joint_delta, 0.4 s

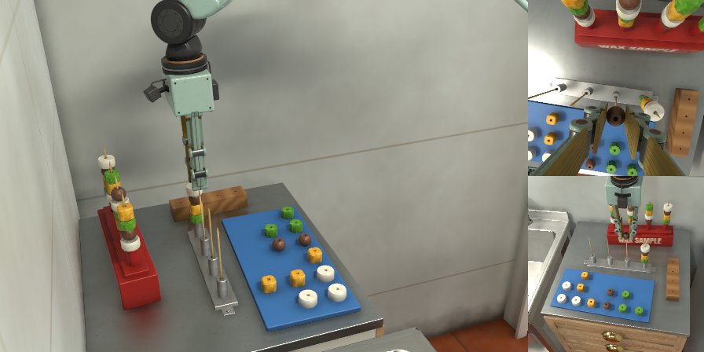R joints -57 46 81 0 54 -33, 519 754 1112, -1 -2 -100, 100 1 -1, 29. Torso joints 255. Camera -581 931 1689, 85 -25 -47, -30 -95 -3

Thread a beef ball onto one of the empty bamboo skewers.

R501522521504450497496
